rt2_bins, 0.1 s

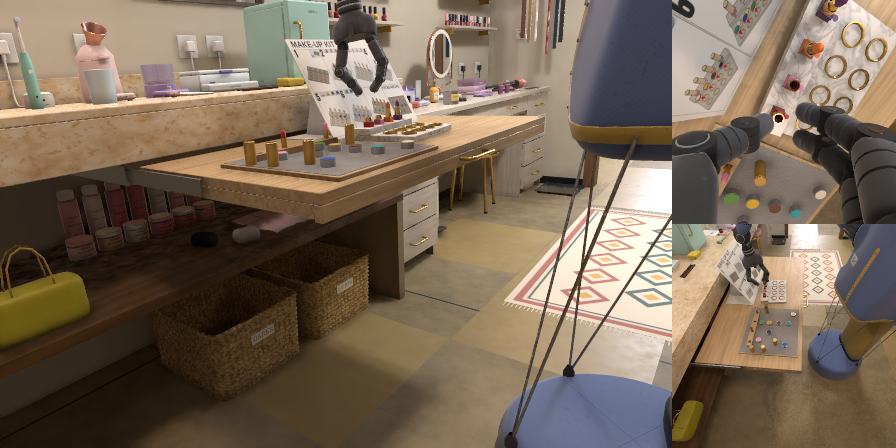R 652 -166 951, -16 -4 -99, -96 -23 17, 20, tips 0 -22 177, 15 21 178, -15 20 178. Base. Camera 164 985 987, 44 -84 -31, -89 -44 -7

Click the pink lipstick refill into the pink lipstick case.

0 133 146 127 129 128 127 223 128 128 128 128 128 128 128 128 128 128 128 128
